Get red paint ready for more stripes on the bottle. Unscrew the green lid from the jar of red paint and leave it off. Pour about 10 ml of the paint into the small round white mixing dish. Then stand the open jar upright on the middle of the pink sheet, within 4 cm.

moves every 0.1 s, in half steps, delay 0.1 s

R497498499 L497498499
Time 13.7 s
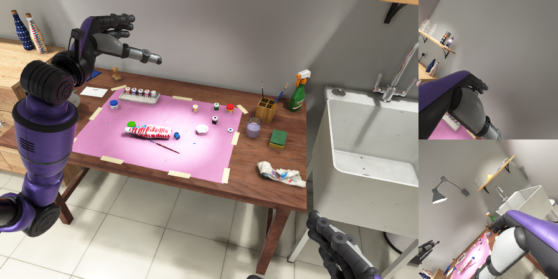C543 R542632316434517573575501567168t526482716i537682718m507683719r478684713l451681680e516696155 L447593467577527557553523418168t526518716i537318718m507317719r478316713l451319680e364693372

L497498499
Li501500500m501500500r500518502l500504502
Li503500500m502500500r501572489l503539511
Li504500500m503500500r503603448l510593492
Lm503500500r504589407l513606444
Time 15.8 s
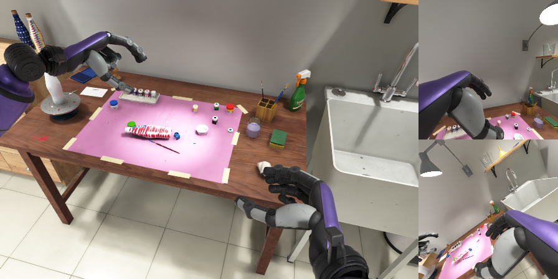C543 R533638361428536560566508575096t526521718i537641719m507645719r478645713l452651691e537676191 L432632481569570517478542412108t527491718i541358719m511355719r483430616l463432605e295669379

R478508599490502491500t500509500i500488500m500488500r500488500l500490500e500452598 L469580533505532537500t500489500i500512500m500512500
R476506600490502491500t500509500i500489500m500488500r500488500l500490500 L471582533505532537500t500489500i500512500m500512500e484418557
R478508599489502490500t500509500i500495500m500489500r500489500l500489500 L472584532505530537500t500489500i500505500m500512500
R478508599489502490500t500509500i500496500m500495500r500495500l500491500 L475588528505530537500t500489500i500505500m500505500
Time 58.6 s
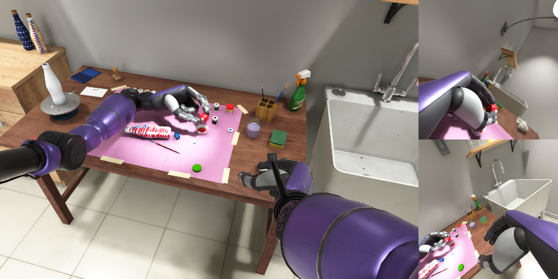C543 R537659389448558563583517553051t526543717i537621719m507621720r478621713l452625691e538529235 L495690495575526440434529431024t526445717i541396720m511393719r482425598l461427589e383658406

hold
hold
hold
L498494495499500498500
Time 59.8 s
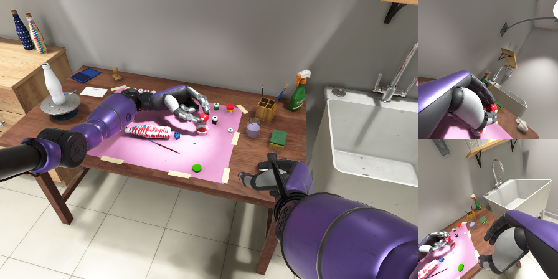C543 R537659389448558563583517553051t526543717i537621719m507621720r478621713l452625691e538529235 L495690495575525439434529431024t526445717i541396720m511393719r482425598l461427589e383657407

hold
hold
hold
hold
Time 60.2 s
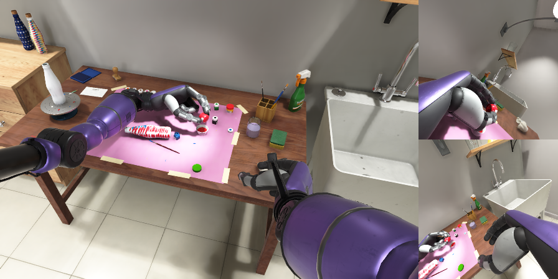C543 R537659389448558563583517553051t526543717i537621719m507621720r478621713l452625691e538529235 L495690495575525439434530431024t526445717i541396720m511393719r482425598l461427589e383657407

hold
hold
hold
hold
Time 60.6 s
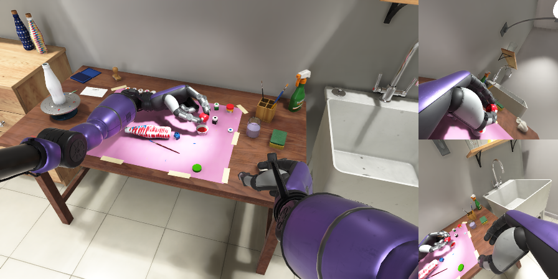C543 R537659389448558563583517553051t526543717i537621719m507621720r478621713l452625691e538529235 L495690495575525439434530431024t526445717i541396720m511393719r482425598l461427589e383657407

hold
hold
hold
hold
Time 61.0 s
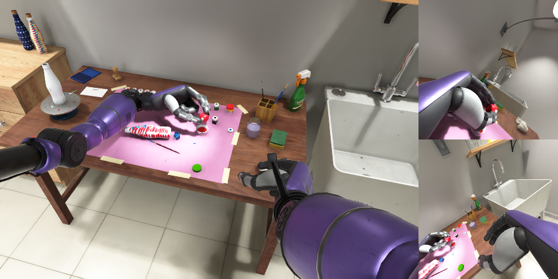C543 R537659389448558563583517553051t526543717i537621719m507621720r478621713l452625691e538529235 L495690495575525439434530431024t526445717i541396720m511393719r482425598l461427589e383656407

hold
hold
hold
hold
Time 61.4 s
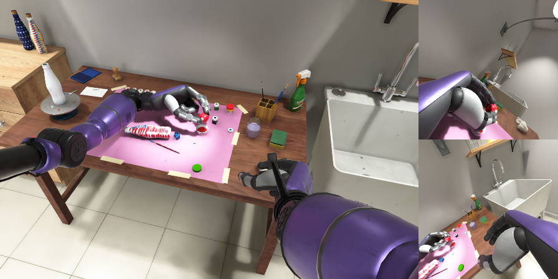C543 R537659389448558563583517553051t526543717i537621719m507621720r478621713l452625691e538529235 L495690495575525439434530431024t526445717i541396720m511393719r482425598l461427589e383656407

hold
hold
hold
hold
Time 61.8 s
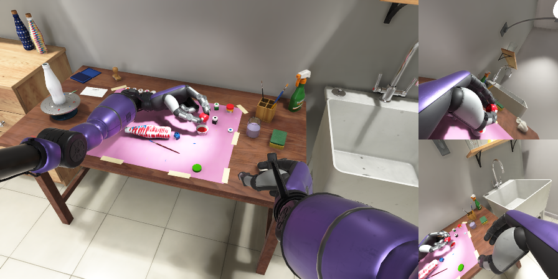C543 R537659389448558563583517553051t526543717i537621719m507621720r478621713l452625691e538529235 L495690495575525439434530431024t526445717i541396720m511393719r482425598l461427589e383656407

hold
hold
hold
hold
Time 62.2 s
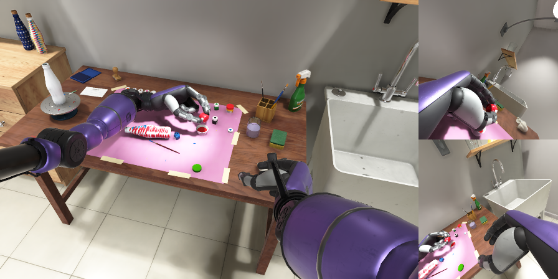C543 R537659389448558563583517553051t526543717i537621719m507621720r478621713l452625691e538529235 L495690495575525439434530431024t526445717i541396720m511393719r482425598l461427589e383656407

hold
hold
L499500492506498504500
L499504492511498510500
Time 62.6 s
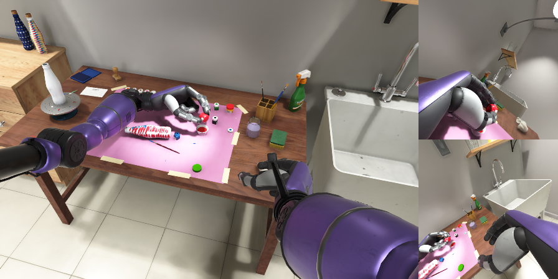C543 R537659389448558563583517553051t526543717i537621719m507621720r478621713l452625691e538529235 L495690495575525439434530431024t526445717i541396720m511393719r482425598l461427589e383656407

L500506491516500517500
L502506490520500520500
L505506491522498521500
L505504491524498520500
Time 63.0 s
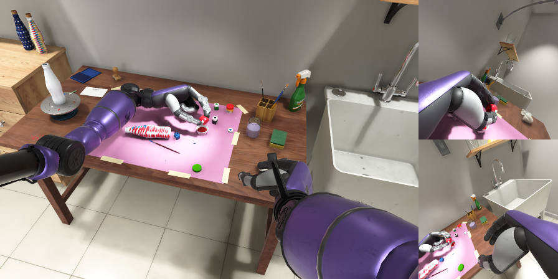C543 R537659389448558563583517553051t526543717i537621719m507621720r478621713l452625691e538529235 L495693495571541443431529434024t526445717i541396720m511393719r482425598l461427589e381663403

L505500491523500518500
L504498489521500519500
L503496492521500519500
L505492491521502519500
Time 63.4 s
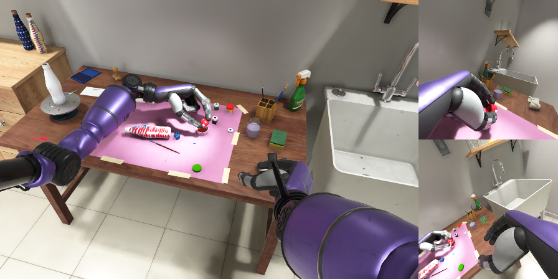C543 R537659389448558563583517553051t526543717i537621719m507621720r478621713l452625691e539529235 L496696494563563453426528439024t526445717i541396720m511393719r482425598l461427589e377668400

L505492491521502519500
L505492491522500521500
L504492489522500521500
L504490489521502519500
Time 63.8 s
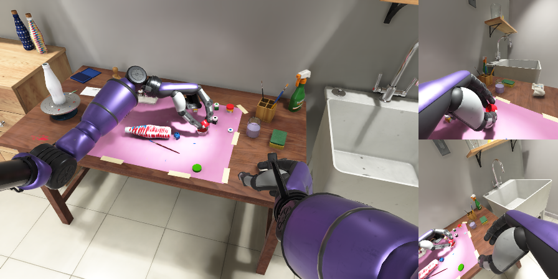C543 R537659389448558563583517553051t526543717i537621719m507621720r478621713l452625691e539529235 L497697493550580466422525443024t526445717i541396720m511393719r482425598l461427589e373670399

L505492491521502519500
L501492493521504519500
L471490499522510516500
L439486509522516515500
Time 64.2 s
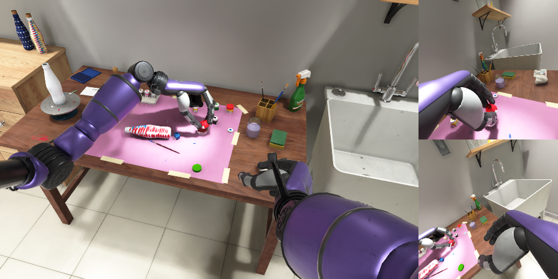C543 R537659389448558563583517553051t526543717i537621719m507621720r478621713l452625691e539529235 L497696492535592480417521448024t526445717i541396720m511393719r482425598l461427589e371669400

L417484515521520513500
L412488514519522513500
L411488515520522515500
L411488515521522517500
